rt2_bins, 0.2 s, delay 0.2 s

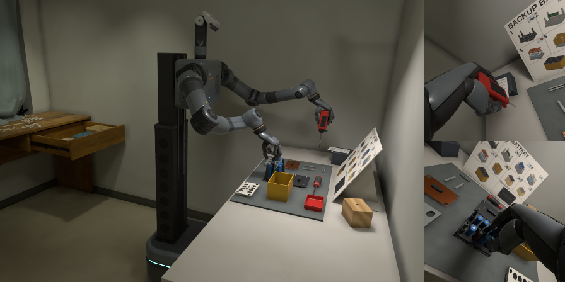R 464 -81 116, -1 1 -100, 100 -7 -1, 23, tips 17 26 123, 25 66 125, 6 66 125, -13 40 66. L 694 284 244, 2 2 -100, -99 -16 -2, 36, tips 13 -21 123, 26 -72 125, 6 -74 125, -14 -67 121. Base. Camera 654 -1564 613, -31 91 -28, 94 33 3

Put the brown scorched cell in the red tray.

0 128 129 127 128 128 128 208 128 128 129 128 130 129 128 130 129 128 127 129 128 128 128 128 128 128 200 128 128 128 128 128 128 128 128 128 128 128 128 128 128 128
